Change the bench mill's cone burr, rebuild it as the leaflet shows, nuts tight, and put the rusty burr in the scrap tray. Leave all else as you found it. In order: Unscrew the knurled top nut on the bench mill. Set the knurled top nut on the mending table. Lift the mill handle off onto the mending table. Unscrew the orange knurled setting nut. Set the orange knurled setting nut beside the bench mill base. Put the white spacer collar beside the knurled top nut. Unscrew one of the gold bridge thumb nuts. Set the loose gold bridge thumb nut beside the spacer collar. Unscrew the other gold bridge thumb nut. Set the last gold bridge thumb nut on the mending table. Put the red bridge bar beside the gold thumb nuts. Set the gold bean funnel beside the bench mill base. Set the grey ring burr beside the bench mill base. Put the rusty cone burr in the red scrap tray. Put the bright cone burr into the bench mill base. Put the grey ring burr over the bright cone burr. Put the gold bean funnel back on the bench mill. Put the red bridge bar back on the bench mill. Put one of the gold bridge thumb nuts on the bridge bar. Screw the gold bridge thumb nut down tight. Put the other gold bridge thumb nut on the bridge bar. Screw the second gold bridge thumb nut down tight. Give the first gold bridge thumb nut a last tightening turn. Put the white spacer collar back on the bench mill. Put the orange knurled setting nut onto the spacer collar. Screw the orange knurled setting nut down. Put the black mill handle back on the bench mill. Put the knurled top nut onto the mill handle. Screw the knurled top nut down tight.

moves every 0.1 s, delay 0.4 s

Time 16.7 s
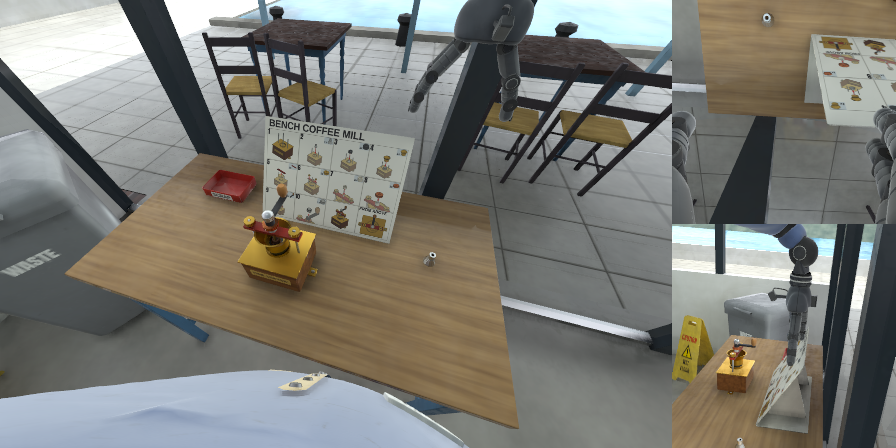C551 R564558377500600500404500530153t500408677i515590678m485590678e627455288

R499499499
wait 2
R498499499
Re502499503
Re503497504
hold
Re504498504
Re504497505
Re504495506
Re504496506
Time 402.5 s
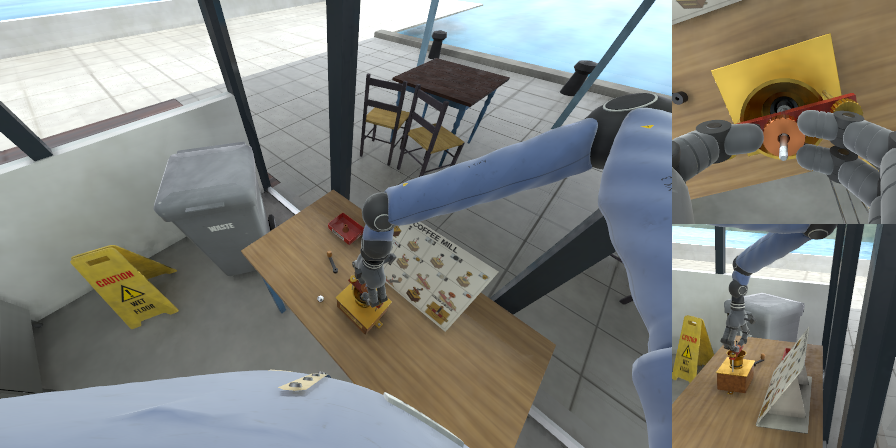C551 R525692338500600500541500409027t500472659i515520661m485522660e618555343

R499499500500533500500e505507497
R499499500500533499500
R499499500500532499500
R499499500500532500500
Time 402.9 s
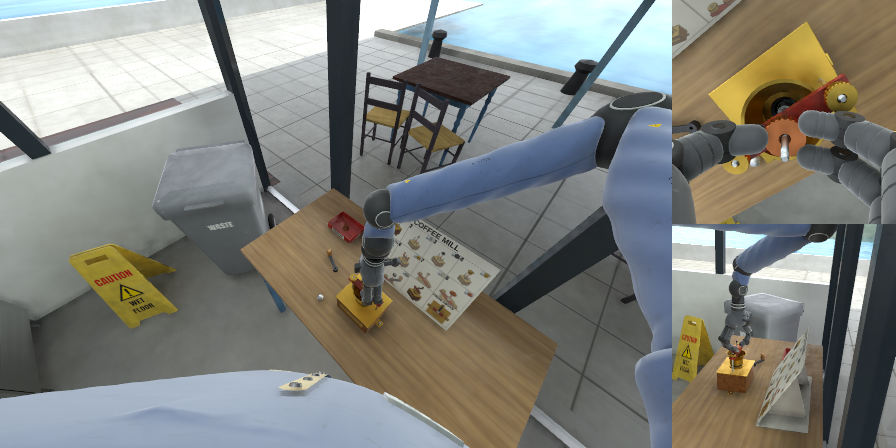C551 R525690338500600500506500400023t500476658i515520660m485522660e620554342

R499499500500533500500
R499499500500533500500
R499499500499533500500e505506496
R499499500499532500500
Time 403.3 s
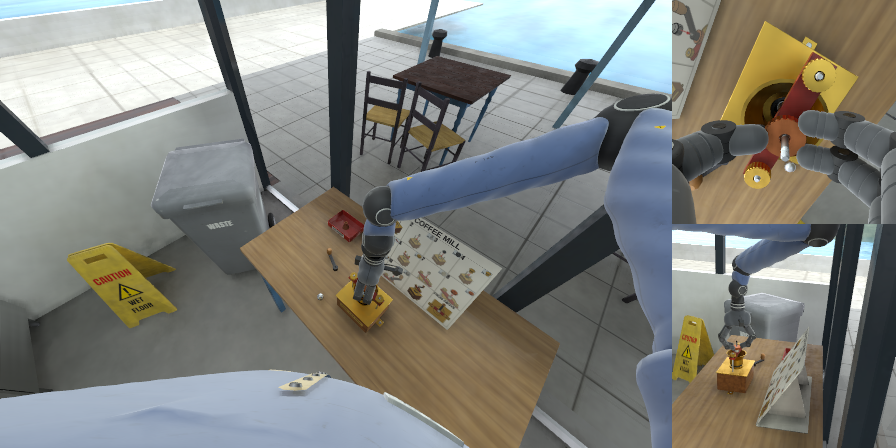C551 R525687338500600500460500409023t500476658i515520660m485522660e621555342

R499499500500532499500
R499500500500533499500m500491495
R499500500500533500500i500492496
R499499500500532500500e505506495
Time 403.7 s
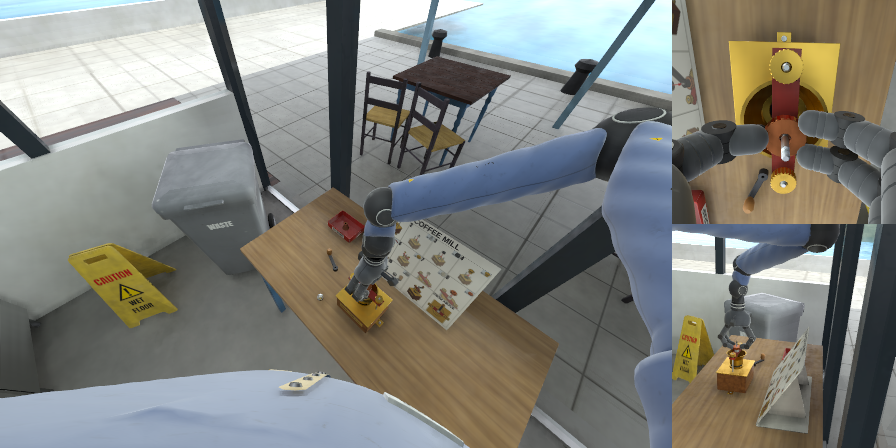C551 R525689338499600500422499438023t500476658i515521661m485522660e623561341

R500499500500532500500
R499500500500533499500
R499500500499533500500e500495500
R499500500499532500500e498485503
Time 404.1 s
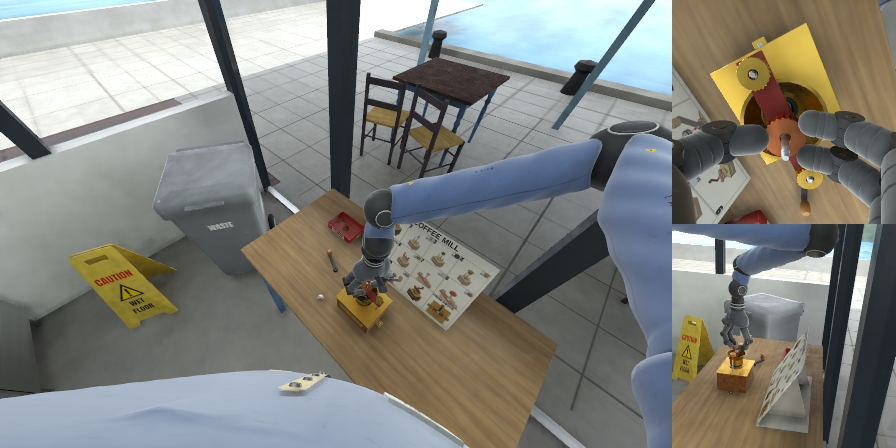C551 R525690338500600500402500480023t500476657i515521660m485522660e624565340

R500499500500532500500
R500499500500533500500e503503497
R500499500500533500500
R500499500500532500500
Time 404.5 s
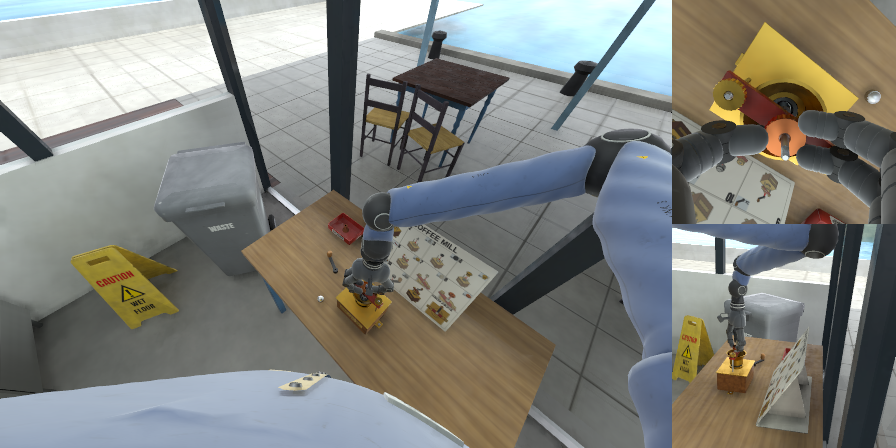C551 R525693338500600500404500527023t500476657i515520660m485522660e624568339

R500499500499532500500
R500499500499533500500e504507496
R500499500500533499500
R500499500500530499500
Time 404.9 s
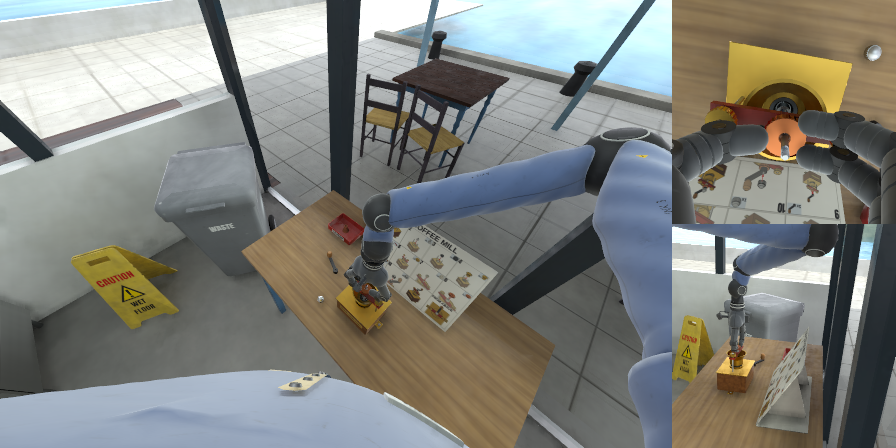C551 R525693338500600500427500568023t500476657i515520660m485522660e624567340

R500499500500519500500
hold
hold
hold
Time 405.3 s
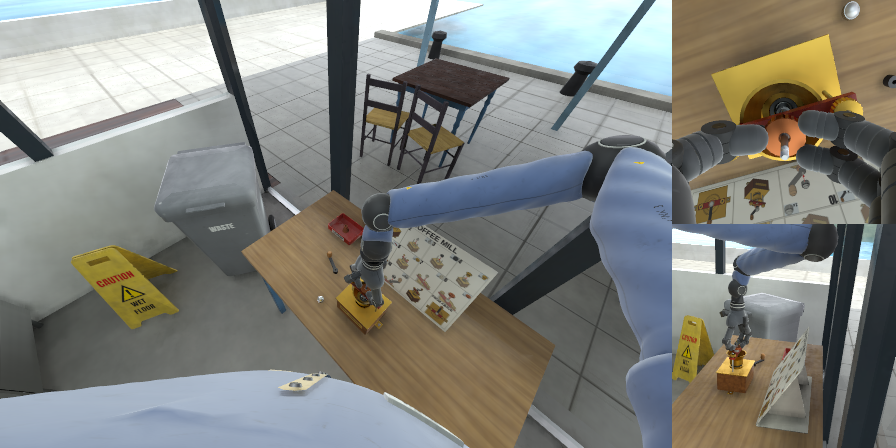C551 R524693338500600500466500594023t500476658i515520660m485521660e624570339

hold
hold
R499499499500500500500
hold
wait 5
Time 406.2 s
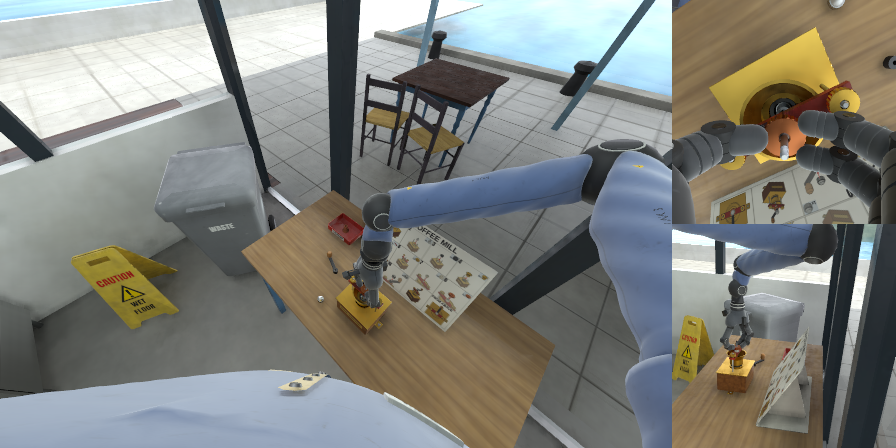C551 R524693338500600500477500597023t500476658i515520660m485521660e625572338

hold
Rt500505499i500494497m500493497
R500499500500499500500t500502500i500498499m500497499
R500499500500498500500t500499500i500501500m500501500
R500499500500495500500t500498500i500502500m500502500
R500500500501479500500t500497500i500504500m500504500
R500500500501461500500t500496500i500505500m500505500e500492501
R499499499501451500500t500496500
R498498499500449500500i500503500
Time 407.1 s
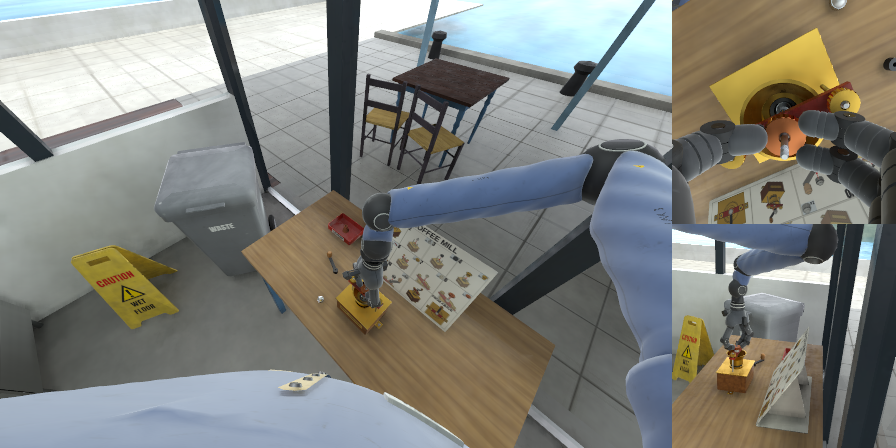C551 R524693338500600500475500597024t500475658i515521660m485522660e625572338

R498499499500449500500t500500501i500502500e497488503
R499499500501449500500m500501500
R499498500501450500500
R499498499500450500500e497489502
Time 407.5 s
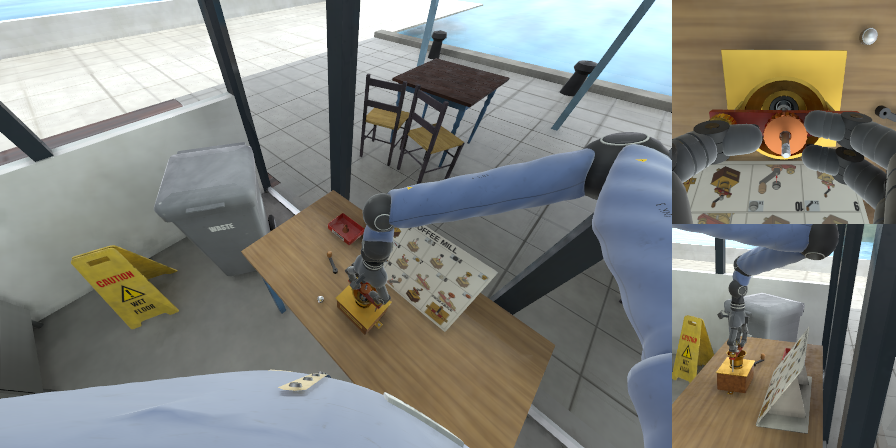C551 R525693338500600500427500569034t500470658i515526661m485527660e624569339

R498499499500449500500
R498499500501449500500
R499499500501450500500e498488502
R499499499501450500500
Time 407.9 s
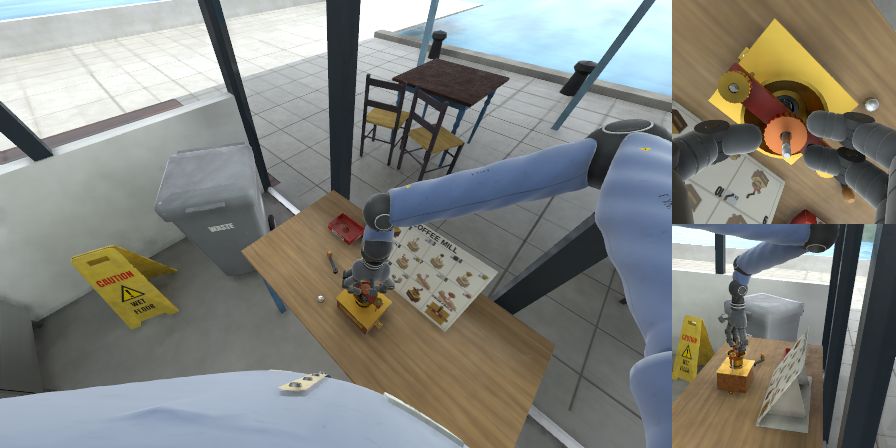C551 R525693338500600500400500502034t500471659i515527661m485528660e623564340

R498499499500450500500
R498499499500450500500e496487503
R499499500501449500500
R498498500501449500500
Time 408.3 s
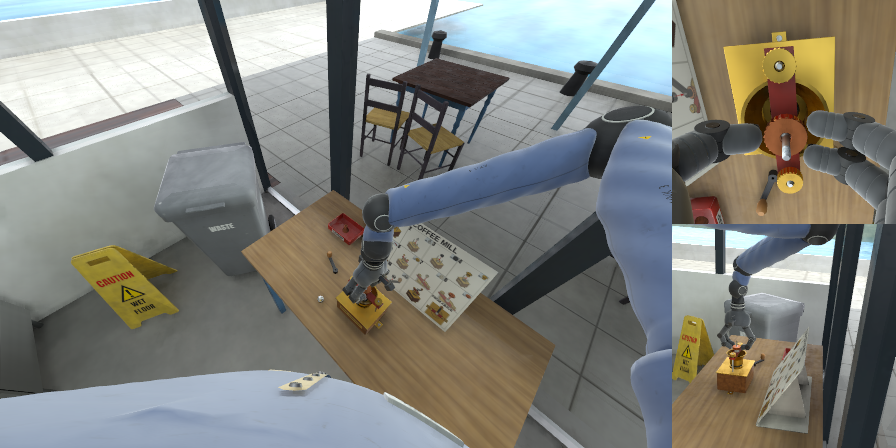C551 R525693338500600500425500434034t500471659i515527661m485528660e620560342

R499499499501450500500e495488503
R498498499500450500500
R498499499500449500500
R498499499501449500500e495488502
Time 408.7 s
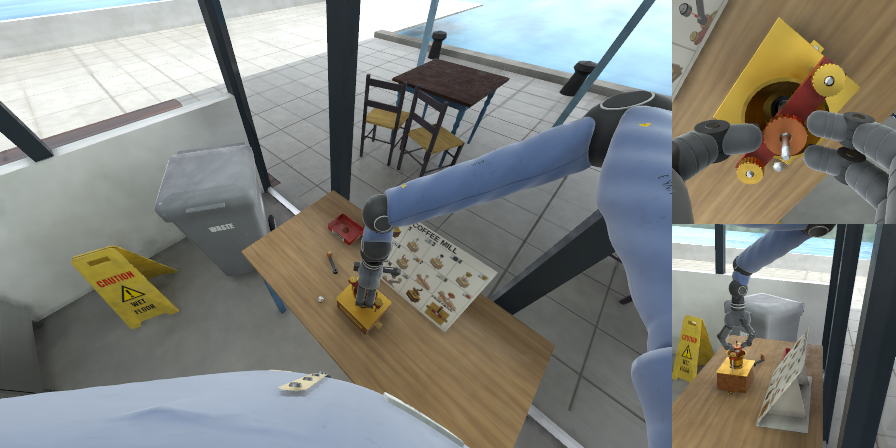C551 R525693338500600500489500401034t500471659i515527661m485528660e618554344

R499499499501457500500
R499499499500476500500
hold
hold
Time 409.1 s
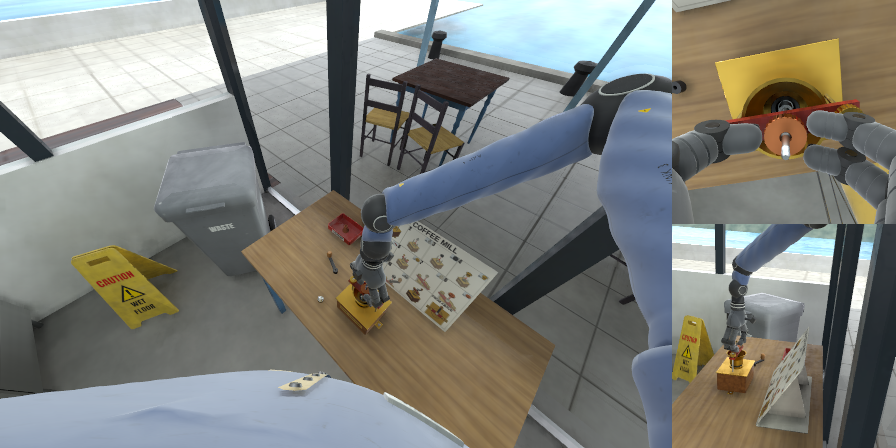C551 R524693338500600500558500419034t500471659i515527661m485528660e614549345

hold
R499499499500501500500t500506500i500494499m500495500
hold
R498499499500502500500m500495500
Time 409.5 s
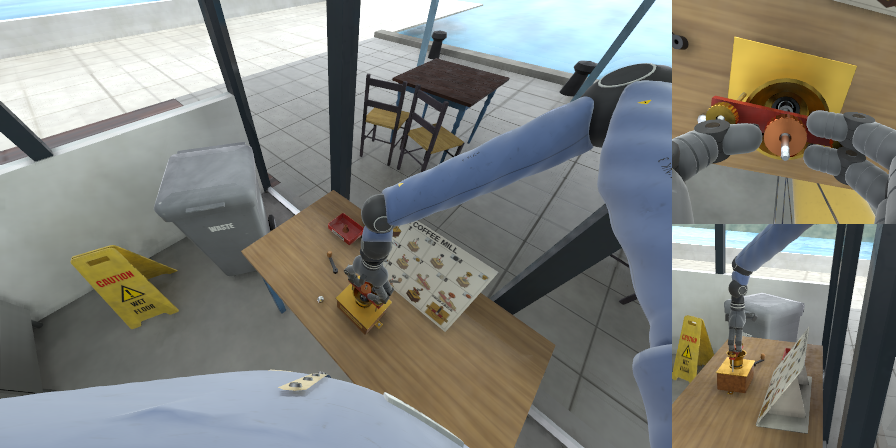C551 R525693338500600500580500440034t500471659i515527661m485528660e612546346

Rt500498499i500495500m500495500
R499499499500502500500i500500501m500495500
R499499499500504500500t500499499i500499500m500501500
R498499500500514500500t500504499i500497499m500498499e502503499
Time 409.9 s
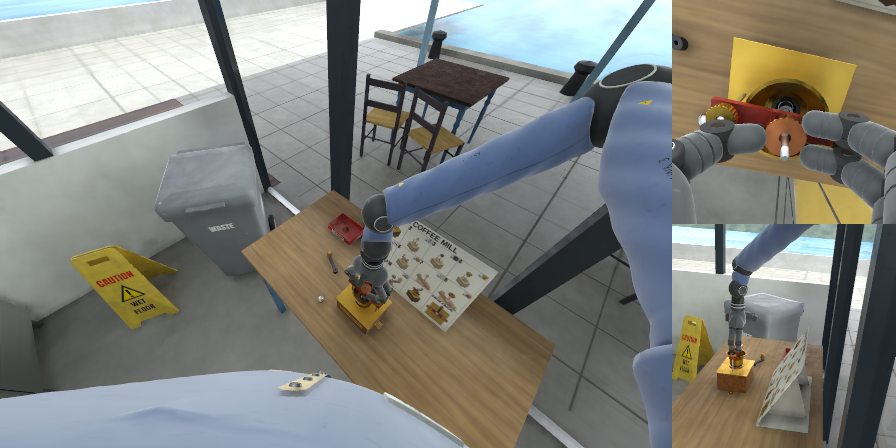C551 R524693338500600500580500439026t500475659i515523660m485524660e613546346

R498499500500525500500t500507497i500495497m500496497
R499499500500531500500t500507497i500494497m500495497
R499499499500533499500t500507497m500494497
R499499499500533499500t500508497i500492496m500493497
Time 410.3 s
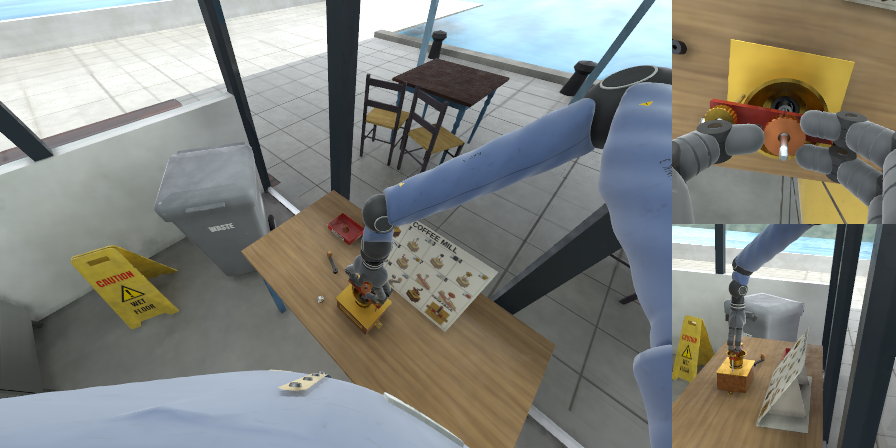C551 R525693338500600500576500435027t500473658i515522660m485521660e613546346

R499499500500533500500e507507497
R499498500500533500500t500509497i500491496m500492497
R499499500500533500500
R499499499499532500500m500491496
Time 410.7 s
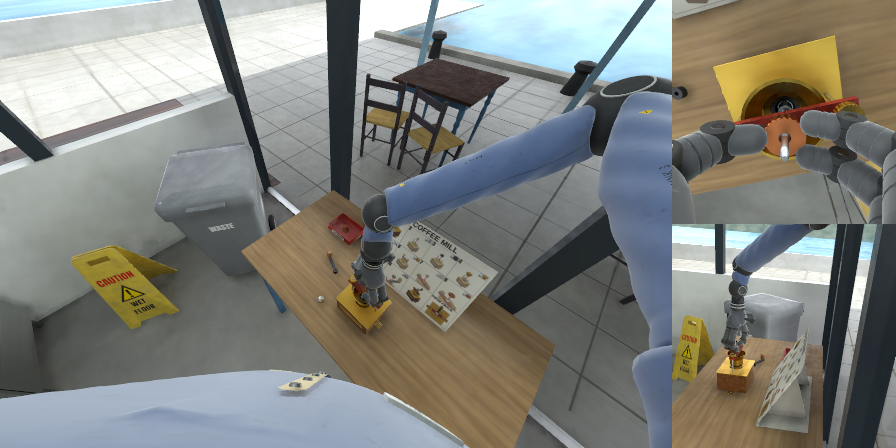C551 R524693338500600500540500409024t500475658i515522660m485521660e615549345

R499499499499532500500e507507497
R499499499500533499500t500507497m500492497
R499499499500533499500t500506497i500492496m500493497
R499499499499533500500
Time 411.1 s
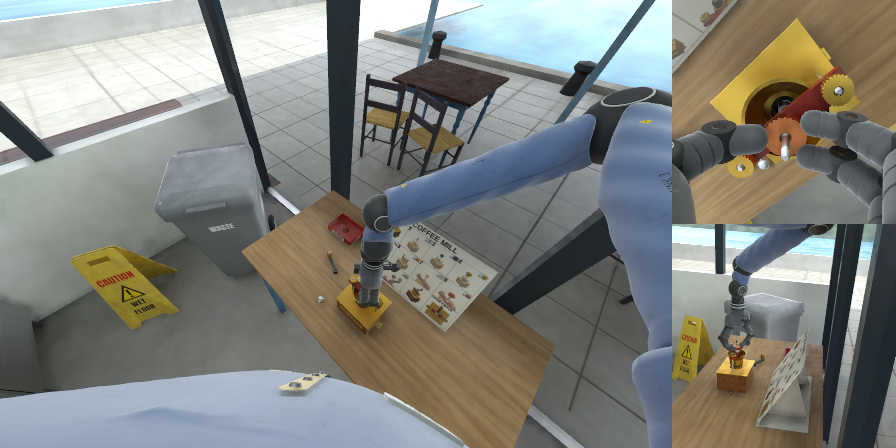C551 R525693338500600500493500400024t500476658i515522661m485521660e617553344

R499499500499533500500t500507497
R500499499500533500500t500508496i500492496m500492496e505507497
R499500499500531500500t500509497i500491496m500490496
R498500500500524500500m500489495
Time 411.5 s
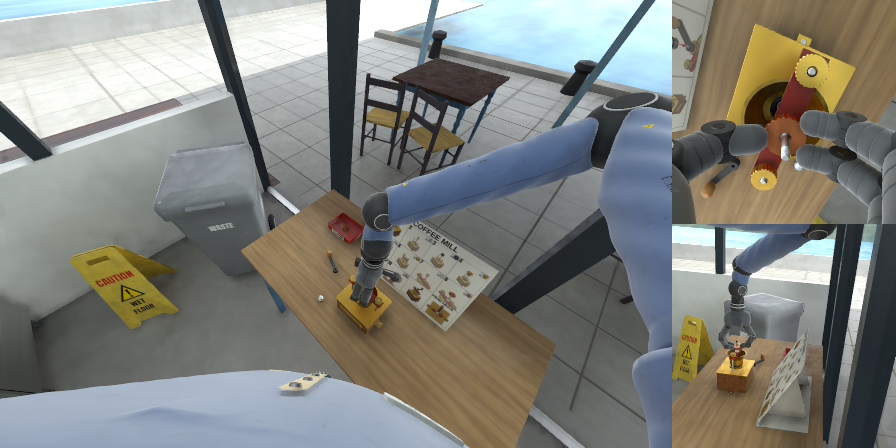C551 R525692338500600500449500414024t500475658i515522660m485521660e619555343

R498500501500516500500i500494497
R498500502500512499500
R499499500500497500500
hold
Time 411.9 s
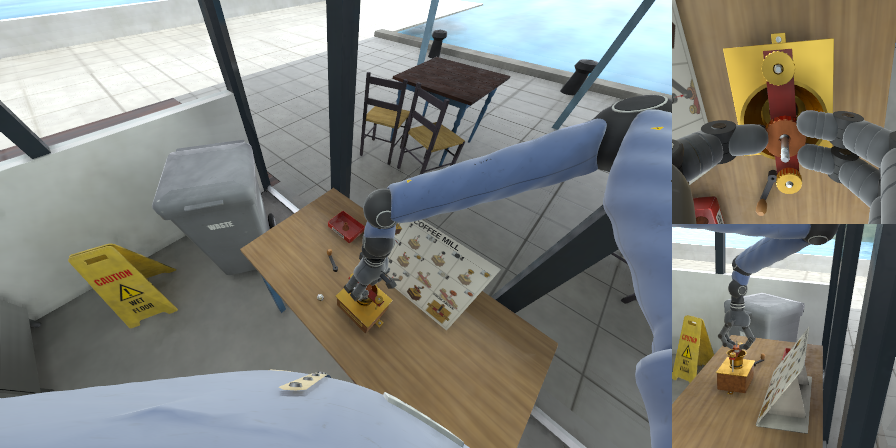C551 R525689338500600500416500445023t500476658i515519660m485523661e621555342

hold
hold
hold
R498500500500504500500
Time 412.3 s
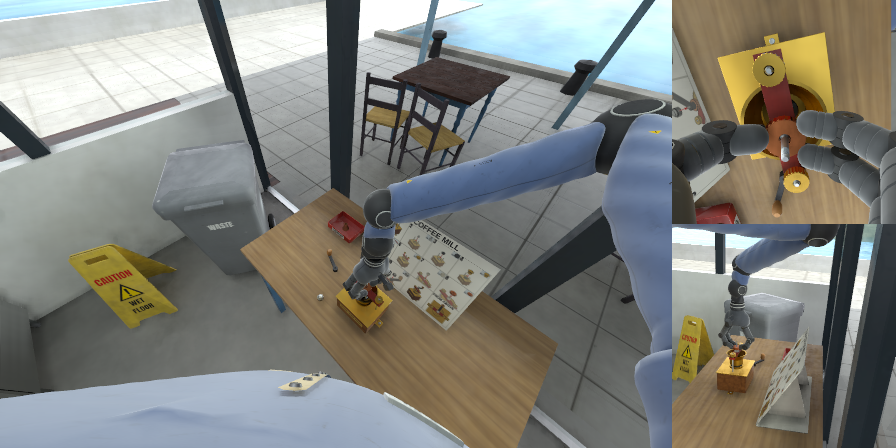C551 R525689338500600500413500450023t500476658i515519660m485523661e621557342

R498500501500509500500
R498500501500512500500
R498500501500512500500
R498500502500511500500
R499499500500500500500i500495498m500488494
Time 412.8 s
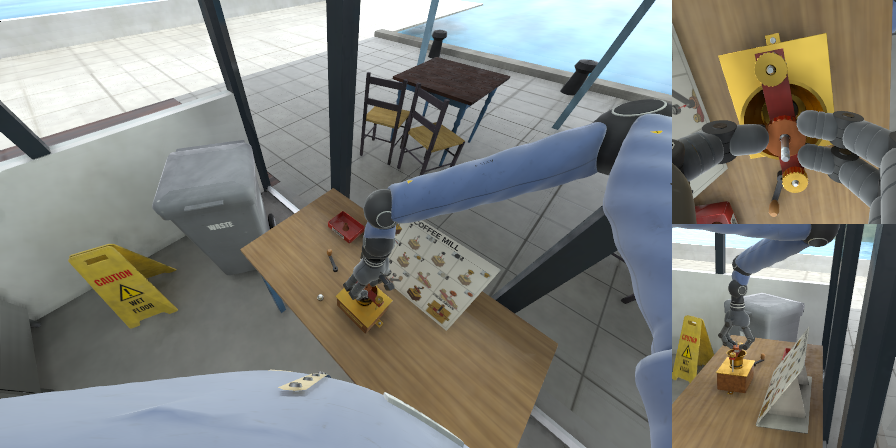C551 R525689337500600500412500452023t500476658i515519660m485523661e622557342

hold
hold
hold
hold
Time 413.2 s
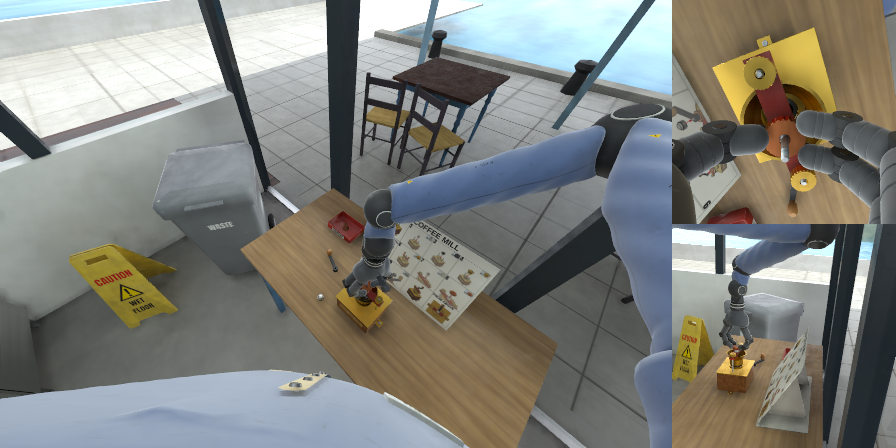C551 R525689338500600500406500466022t500476658i515519660m485523661e622558341

Rt500507497i500496498m500489494
Rt500503499i500498499m500495498
Rt500499500i500501500m500501500
Rt500498500i500502500m500502500
Rt500497500i500503500m500503500
Rt500496500i500504500m500504500
Rt500494500i500508500m500506499
Rt500496500i500507500m500504499
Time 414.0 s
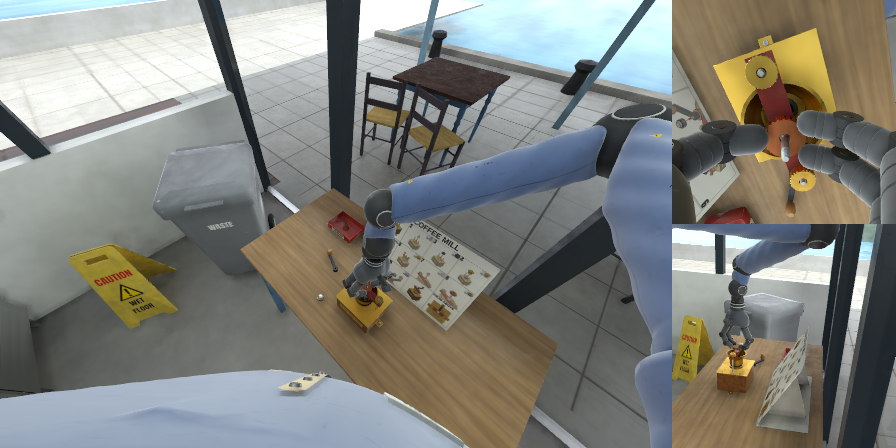C551 R525689337500600500407500463024t500476658i515520660m485524661e622558341

R498497499i500505500
R498492499
R499484499t500500501
R499474499
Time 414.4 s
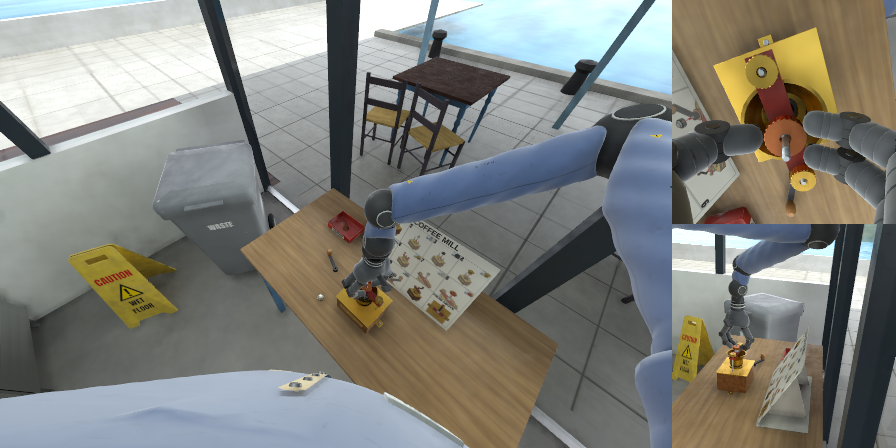C551 R525689337499600500407499463035t500470658i515526660m485529660e622558341

R497469502500498499500
R488473516500493499500e491476505
R478484531500488500500e481483510
R472504542500487500500
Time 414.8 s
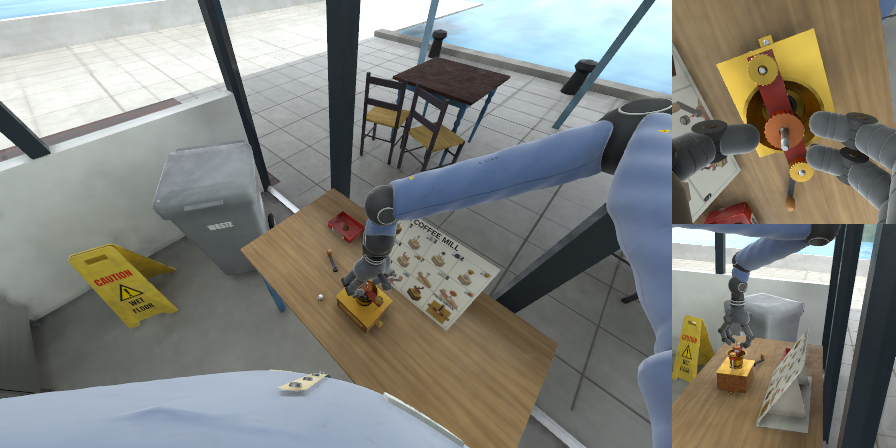C551 R525684337499600500407499463038t500469658i515529660m485530660e623556341

R469523546500487500500
R470535545500489500500
R473538543501490500500
R475544539501490500500e465528512
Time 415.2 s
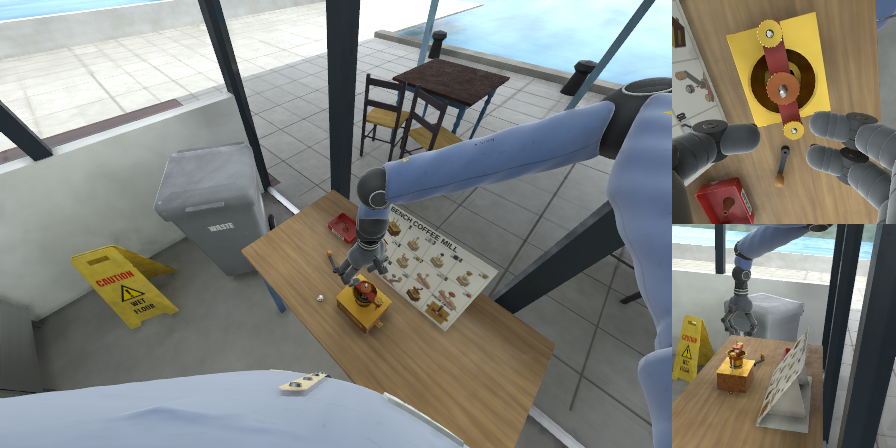C551 R519679347500600500412500452038t500469659i515529660m485530660e618551343

R476547535502491500500e465529511
R479548529502492500500e469532508
R484545524502493500500e475532504
R489541516e481529501
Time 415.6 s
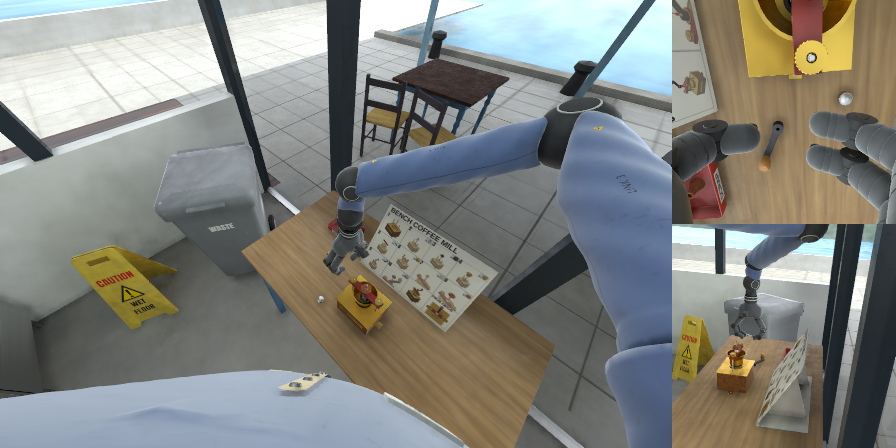C551 R508694365500600499421499439038t500469659i515529660m485530660e604559349

R493535508e487526500
R497526503e494520499
R499516500e498513499
R499507500
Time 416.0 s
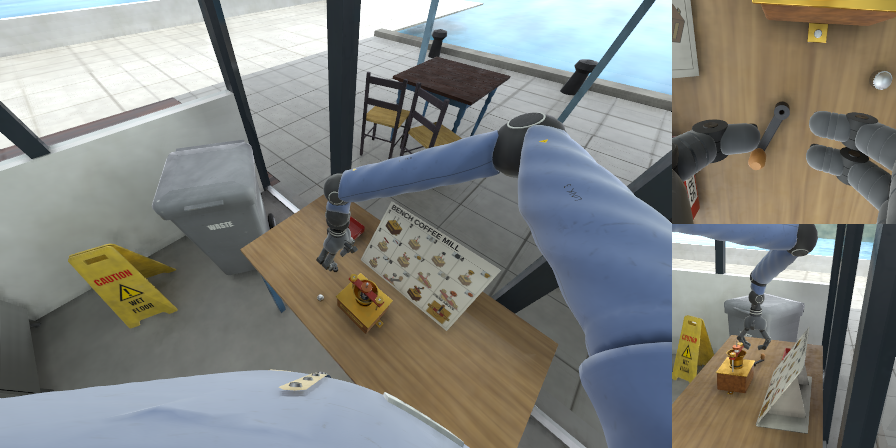C551 R501710377501600499428500430038t500469659i515529660m485530660e591568353

hold
R499499499
hold
R499501499t500505500i500495500m500495500
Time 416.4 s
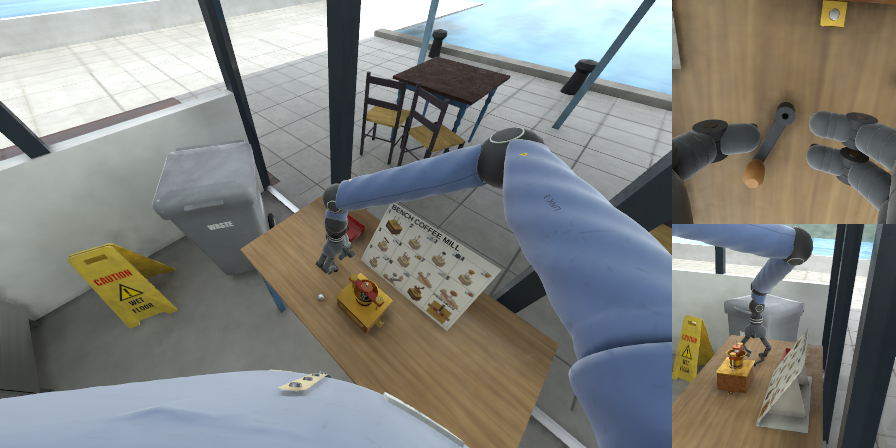C551 R500719379500600500428500430038t500469659i515529660m485530660e586575353

R499511499500499500500
R499521499500498500500i500495500m500495500
R499525499t500502498i500498499m500498499
R500522500t500509496i500493497m500493497
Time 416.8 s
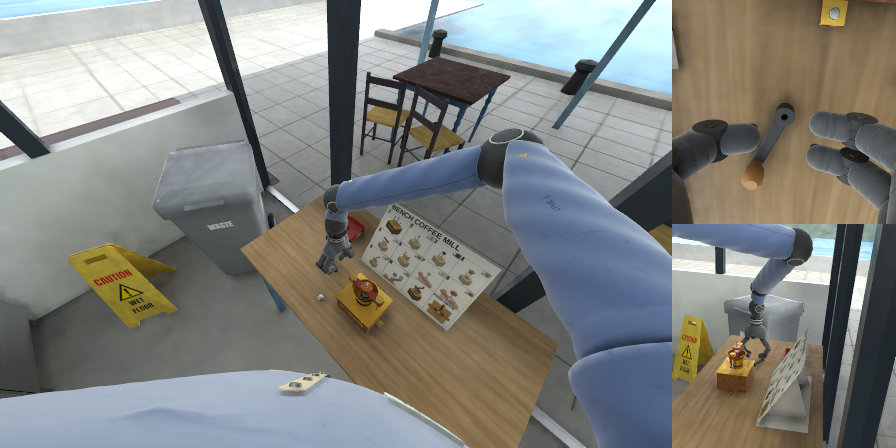C551 R500719379500600500428500430038t500469659i515529660m485530660e586575353

R499517500t500500499i500498499m500498499
R499510500t500506498i500493498m500493498
R499505499t500496502i500503502m500502502
Rt500497502
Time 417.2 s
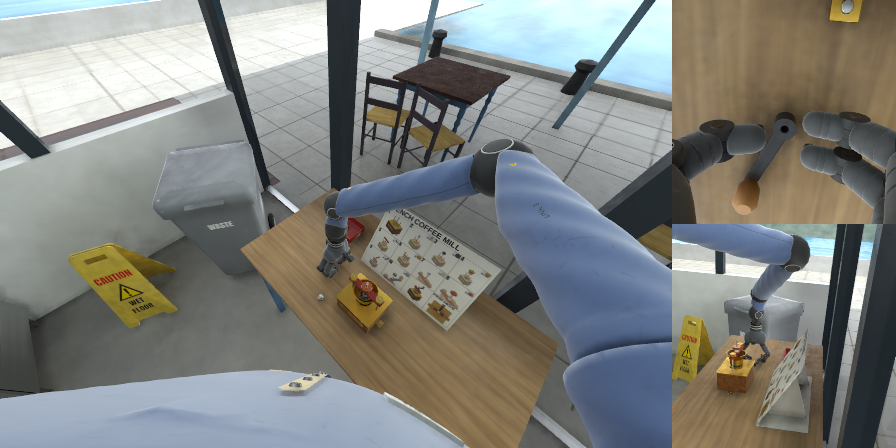C551 R499728379500600500430500429027t500475658i515524659m485524660e585580352

hold
hold
Rt500506500i500495500m500495500
Ri500495500m500495500
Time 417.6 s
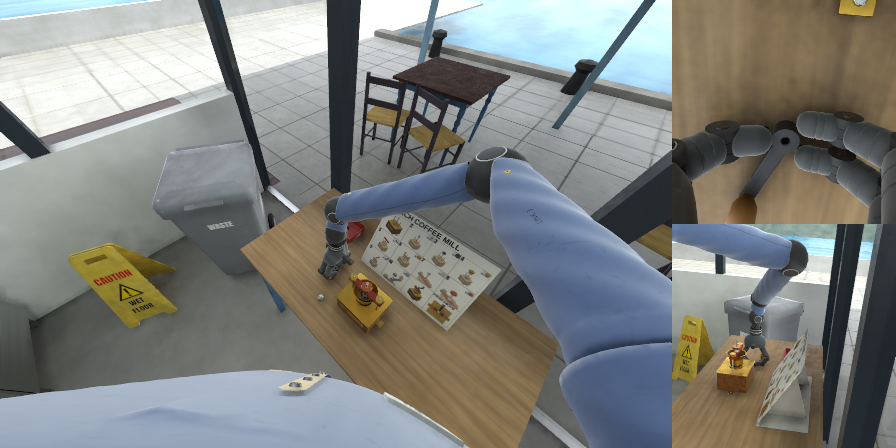C551 R499732379500600500430500429021t500478657i515520659m485521659e584584352

Ri500495500m500495500
Rt500503500i500495500m500495500
Rt500502500i500495500m500495500
Rt500503500i500495500m500495500
R499499499t500499500i500499500m500500499
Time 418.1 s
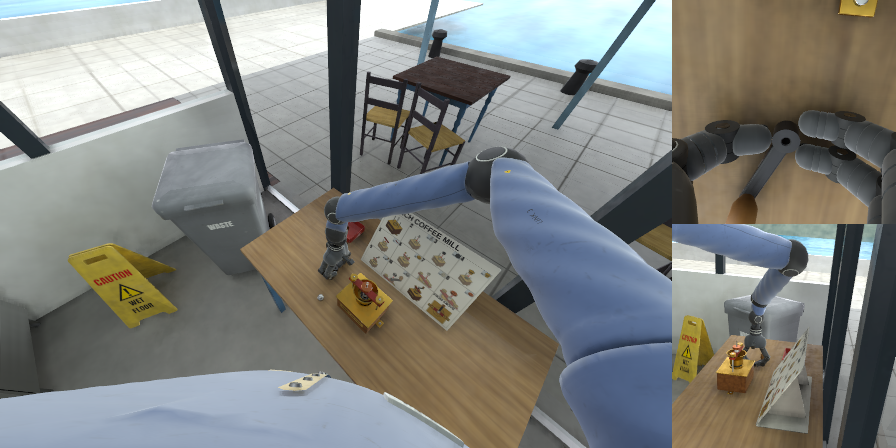C551 R500732379500600500430500429018t500480658i515520660m485520660e584584352

Rt500502498i500498498m500498498
Rt500505496i500496497m500496497
Rt500505497m500496498
Rt500505498m500496499
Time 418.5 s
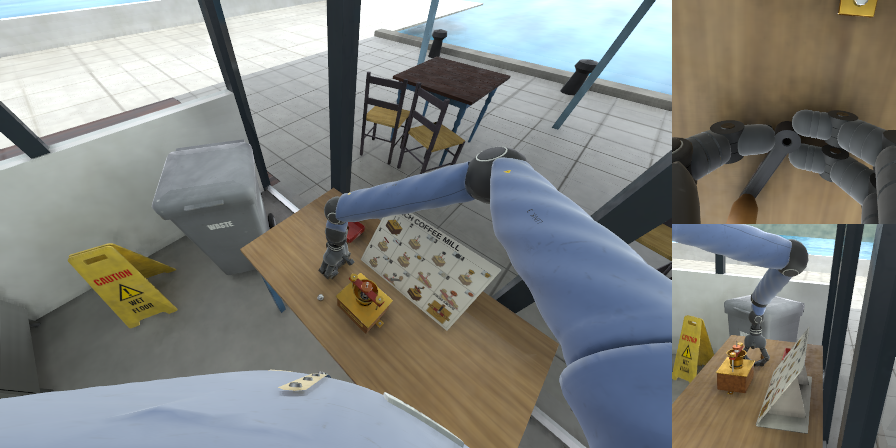C551 R500732379500600500430500429011t500482659i515515661m485515661e584584352

hold
Ri500496499
Rm500495498
hold
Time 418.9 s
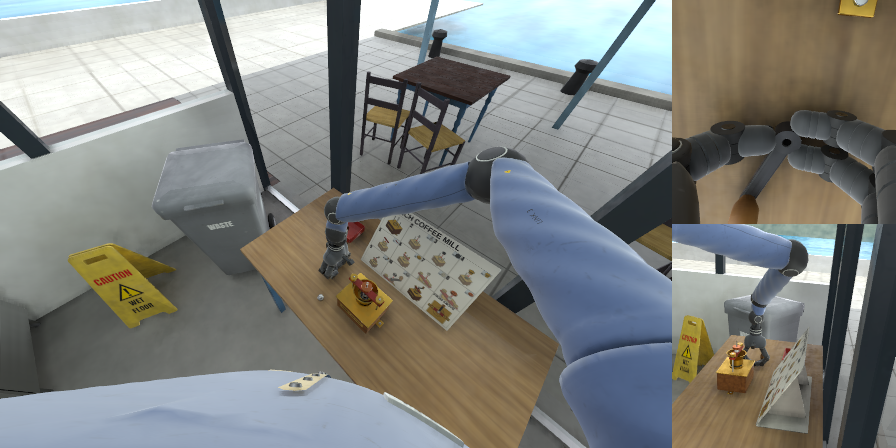C551 R500732379500600500430500429010t500483657i515514659m485514659e584585351

R499497499
R499491499
R499484500e502488502
R499474500e504481503
R500465498500501500500e508477502
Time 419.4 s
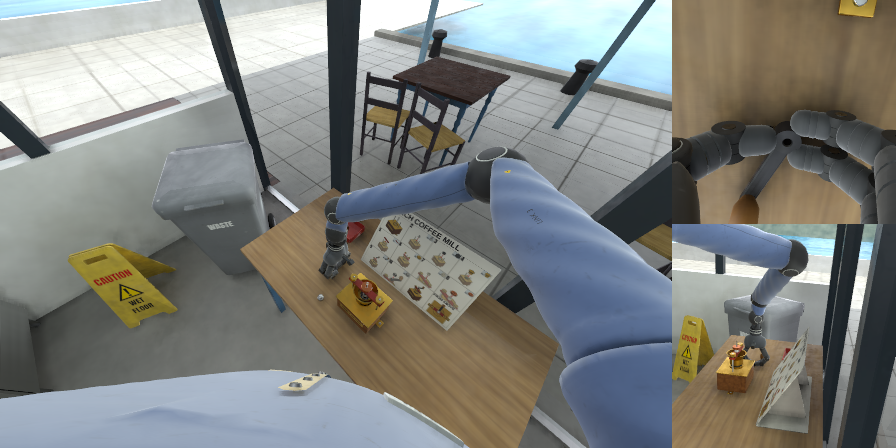C551 R499732379500600500430500429009t500483658i515514660m485514660e584584352

R502454495500508500500t500506498i500495498e515475501
R506447490499516500500t500506497i500494497m500495497e521474499
R510444482499522500500t500507497m500494497e528474496
R515442475499525500500i500494497m500493497e533474493
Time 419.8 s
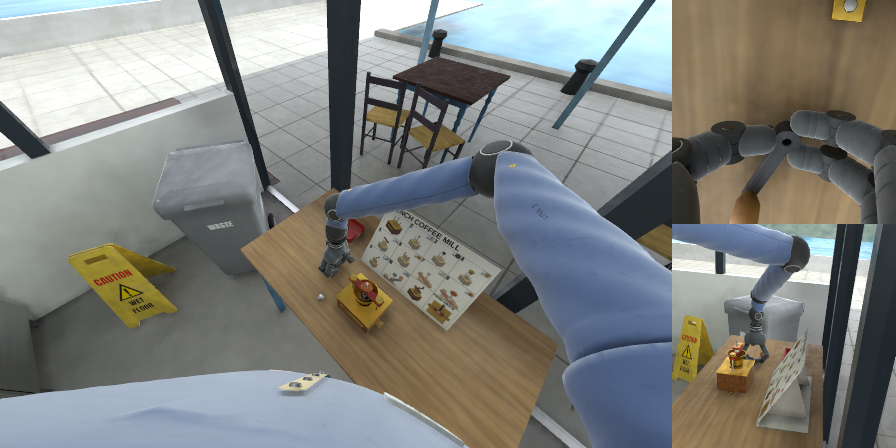C551 R500727379500600500430500429009t500483658i515514660m485514660e585580352

R519446468499527500500t500507496e536477491
R522450463499528499500e537479488
R525456458498529499500e537482486
R526460456498531500500e535478485
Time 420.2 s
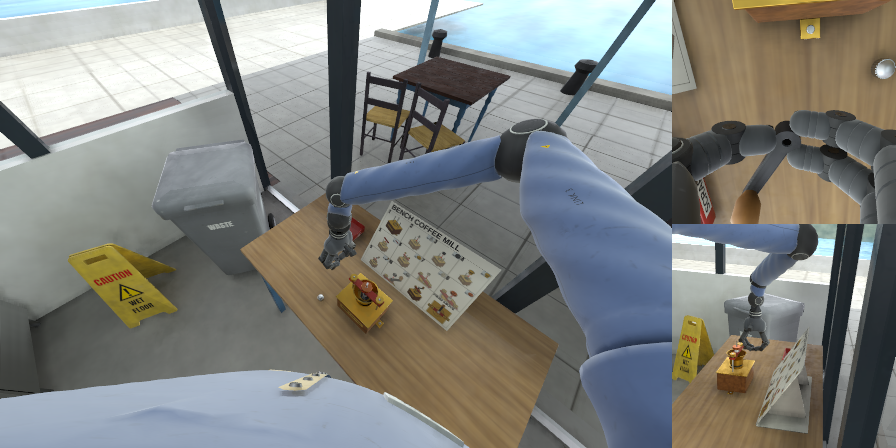C551 R502706375500600500417500444009t500483658i515514660m485514660e594569352

R527471454498532499500e529471487
R525477456499532499500
R521487463499528500500e523487488
R517500469498522500500e520501489
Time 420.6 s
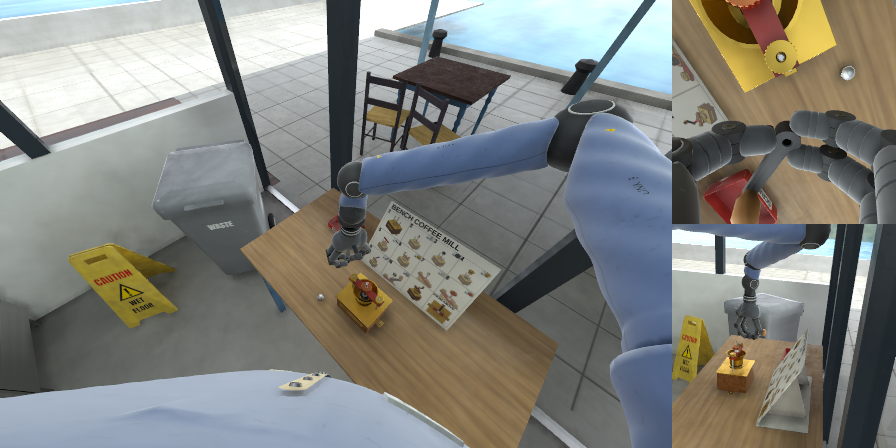C551 R511686360499600501402500481008t500483658i515514659m485513660e610559347

R510504482498512499500
R504507491
R500506496
hold
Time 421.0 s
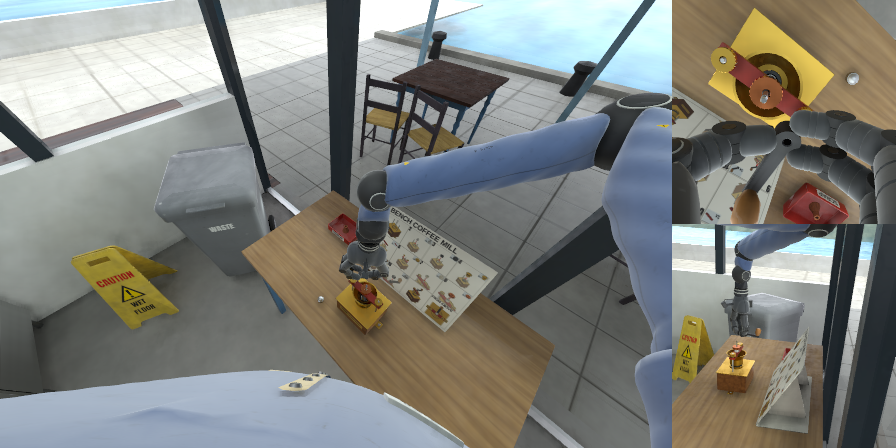C551 R522679343499600501403499525008t500483658i515514659m485513660e621553342

hold
hold
R499499499500498500500
R499500499500494500500
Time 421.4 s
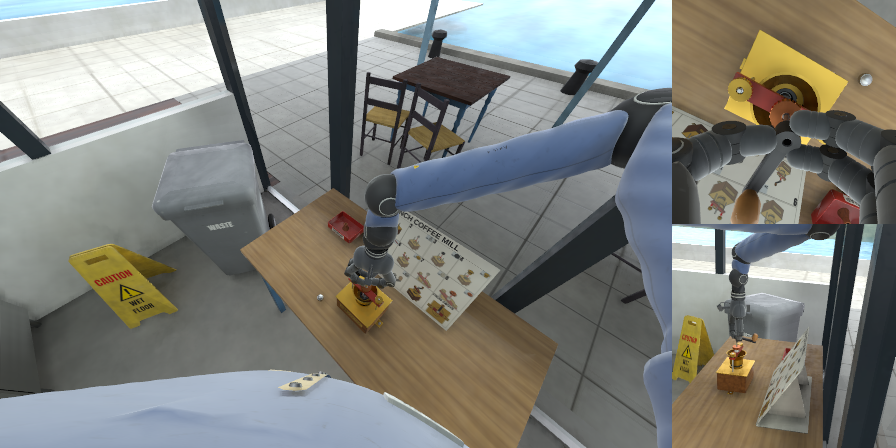C551 R525679338500600500406500535008t500483658i515514659m485513660e623552340

R499502499501494500500
R499504499
R499504499
R499504500
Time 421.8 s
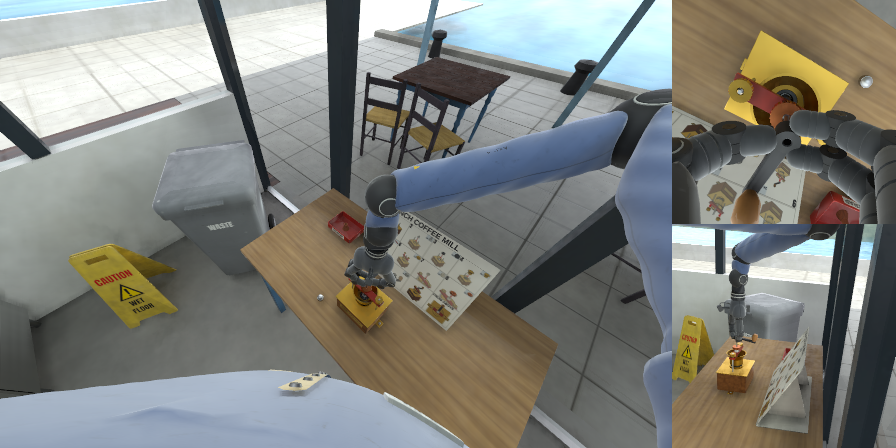C551 R525679338500600499406500533008t500483658i515514659m485513660e624552340

R499505500
R499506499
R499505498
R498504498
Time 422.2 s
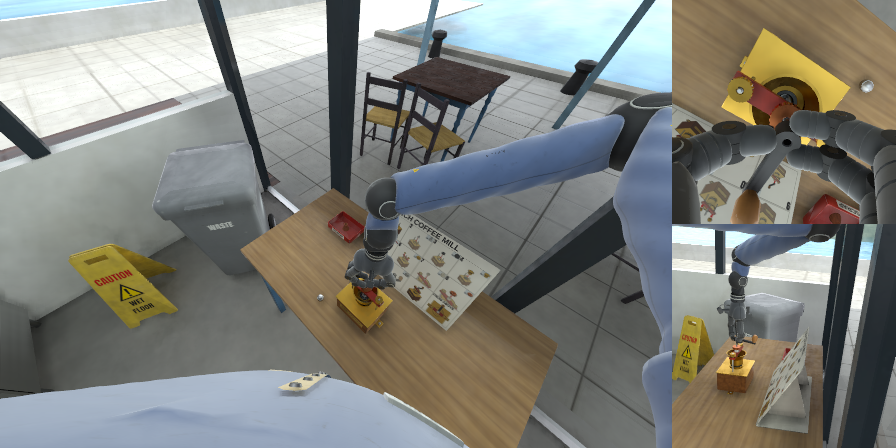C551 R525681337500600500404500529008t500483658i515514659m485513660e624554340

R498505499
R499505499
R499506498
R499506499
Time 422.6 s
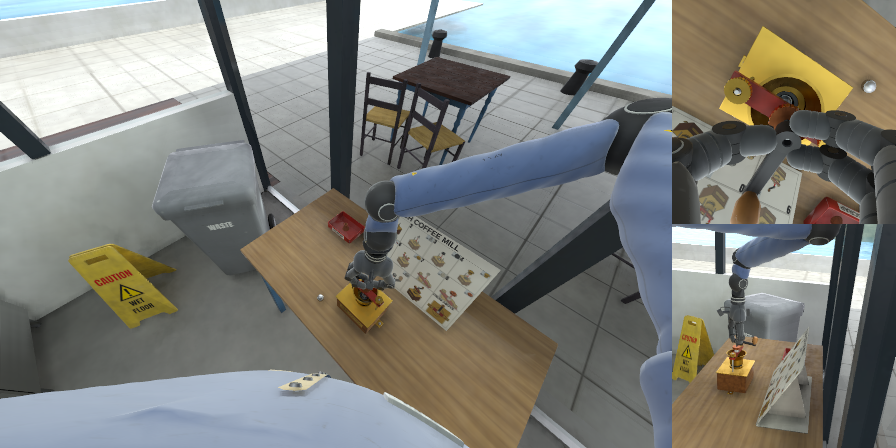C551 R525683338500600500404500529008t500483658i515514659m485513660e624556340

R499506499
R499505499
R499504499
hold
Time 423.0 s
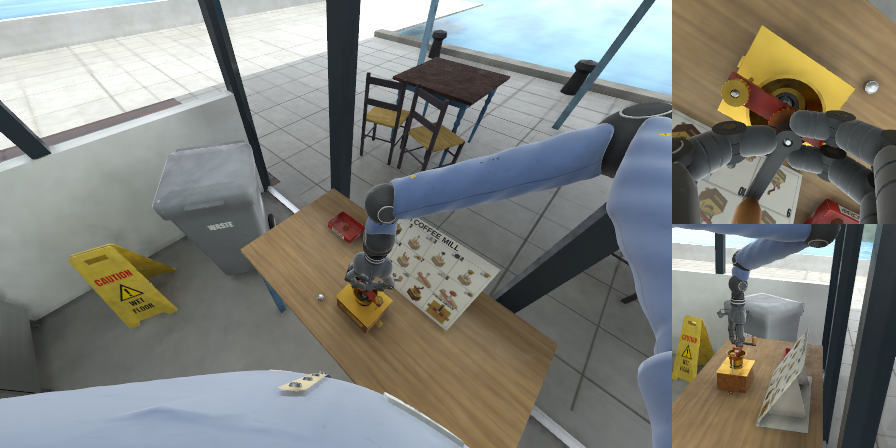C551 R525685338500600500404500529008t500483657i515514659m485513660e623557340

hold
Rt500506498i500494498m500494497
Rt500503499i500497499m500497498
R499500499t500499500i500499500m500500501
